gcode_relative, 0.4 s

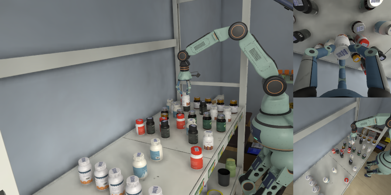R 479 -158 218, 0 1 -100, 59 80 0, 37, tips 0 -27 146, 23 13 145, -22 13 145. Base. Camera 588 1271 601, 11 -96 -27, -99 -9 -8

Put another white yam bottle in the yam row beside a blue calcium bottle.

G91 G1 X-21.8 Y-81.6 Z-57.7 A0.5 B0.0 C-0.7 S21.7
